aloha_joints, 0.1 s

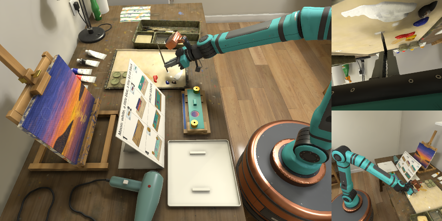R joints 45 5 117 82 21 -96, 652 -482 58, 79 -29 -53, 34 94 0, 5. Base. Camera 811 361 763, -10 -62 -78, -98 21 -4
[0.789, 0.084, 2.039, 1.433, 0.370, -1.669, 0.05, 0.000, 0.000, 0.000]

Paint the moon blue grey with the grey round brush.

[0.780, 0.081, 2.043, 1.436, 0.363, -1.669, 0.00, 0.000, 0.000, 0.000]
